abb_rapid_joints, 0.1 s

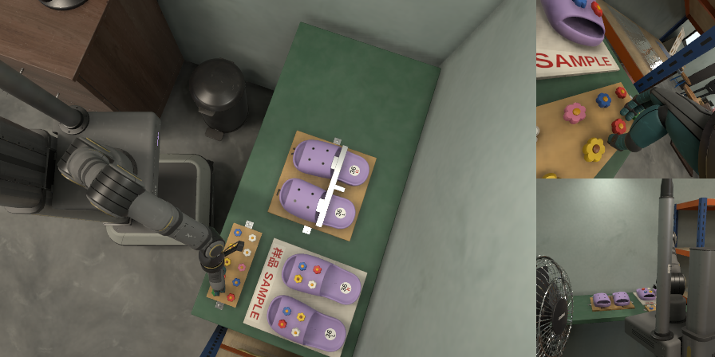R joints 31 36 -2 116 -78 30 128, 373 -301 26, 0 0 -100, 0 -100 0, 35, tips 13 15 104, 17 63 105, 4 63 105. Torso joints 537. Base. Camera 510 -187 1236, 0 15 -99, 100 0 0
MoveAbsJ [31.1,35.8,-2.1,115.6,-78.1,29.9,128.2], vmax, fine, tool0;
g_MoveTo 35.1;
Set_thumb [12.9,15.5,104.1];
Set_index [17.4,63.2,105.2];
Set_middle [3.5,63.1,105.1];
Set_torso [537.3];
Set_base [0.0,0.0,0.0];

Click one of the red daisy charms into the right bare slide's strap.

MoveAbsJ [31.0,35.9,-2.2,115.7,-78.3,29.8,128.4], vmax, fine, tool0;
g_MoveTo 32.7;
Set_thumb [12.9,17.5,104.1];
Set_index [17.4,60.3,105.2];
Set_middle [3.6,60.2,105.1];
